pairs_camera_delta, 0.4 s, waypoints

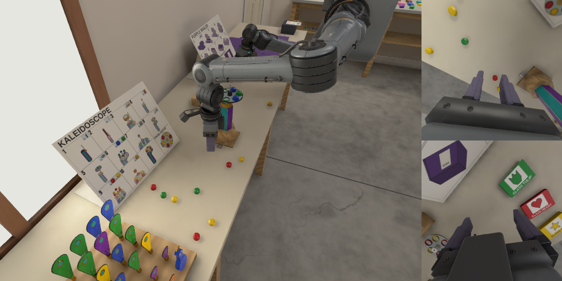R 183 -431 1500, -10 63 77, 84 -36 41, 94. L 0 11 928, 1 74 67, 1 -67 74, 37. Base. Camera 778, -1 -74 -67

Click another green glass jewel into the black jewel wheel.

R: position x=+0 y=+0 z=+0 | L: position x=-52 y=+150 z=-3 rotation rx=+0.2 ry=+15.9 rz=+15.0 | base forward=+0 left=+0 turn_left=+0.0
